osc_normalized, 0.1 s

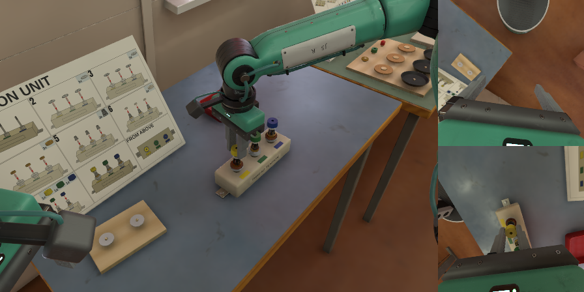R 435 -497 110, 1 1 -100, 79 -61 0, 24. L 537 -40 306, 0 0 -100, 0 100 0, 110. Base. Camera 326 33 636, 20 -70 -69, -97 -24 -3

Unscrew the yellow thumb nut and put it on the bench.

[0.001, -0.004, 0.001, 0.007, -0.011, 0.315, 0.73, 0.000, 0.000, 0.000, 0.000, 0.000, 0.000, -1.00, 0.000, 0.000, 0.000]
